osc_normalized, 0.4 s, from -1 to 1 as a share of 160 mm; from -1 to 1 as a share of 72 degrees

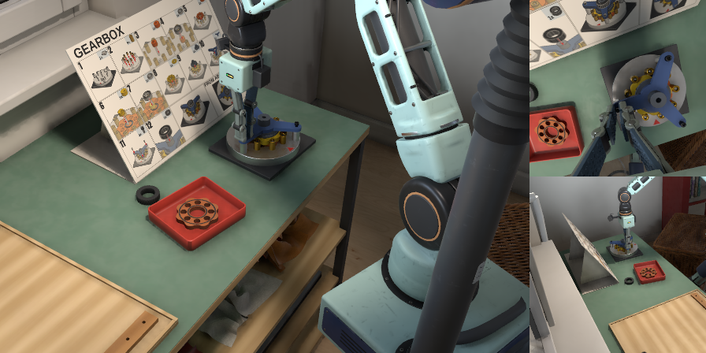R 562 -42 89, 0 0 -100, 23 -97 0, 8. Base. Camera -346 660 903, 59 -50 -63, -62 -78 4

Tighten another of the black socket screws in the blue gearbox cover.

[0.000, -0.001, -0.002, 0.007, 0.006, -0.696, 1.00, 0.000, 0.000, 0.000]
